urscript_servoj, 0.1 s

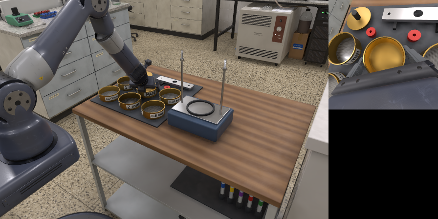R joints 2 64 82 105 20 53, 672 55 33, 60 31 -74, 45 -89 -1, 108. Torso joints 536. Base. Camera -146 -687 628, 66 52 -55, 59 -80 -4
servoj([0.0303, 1.1252, 1.4306, 1.8353, 0.3446, 0.9179])
rq_move(5)
set_torso([0.536])
set_base([0.000, 0.000, 0.0000])

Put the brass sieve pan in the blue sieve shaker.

servoj([0.0314, 1.1267, 1.4338, 1.8632, 0.3508, 0.8889])
rq_move(39)
set_base([0.000, 0.000, 0.0003])
